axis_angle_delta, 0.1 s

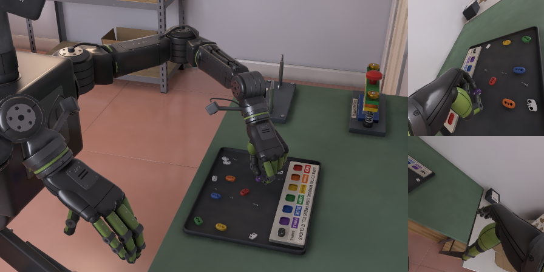R 384 -273 211, 0 0 -100, 100 0 0, 96, tips 15 -12 123, 21 106 124, 4 106 125, -13 107 122, -28 104 102. L 519 217 20, 3 -2 -100, -69 73 -3, 4, tips 18 -33 106, 18 -60 108, 6 -44 66, -10 -41 59, -22 -40 54. Base. Camera 745 -843 789, -28 81 -52, 94 33 0

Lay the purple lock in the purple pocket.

right position: 0.0 0.0 0.0; rotation: 0.55 -0.84 0.03 0.1
left position: 0.1 -0.1 0.0; rotation: -0.03 0.29 0.96 0.2; gripper: 0.2; thumb: 0.0 -0.1 -0.1; index: 0.1 0.3 -0.2; middle: 0.0 0.0 0.0; ring: 0.0 0.0 0.0; little: 0.0 0.0 0.0
base: 0.0 0.0 0.0
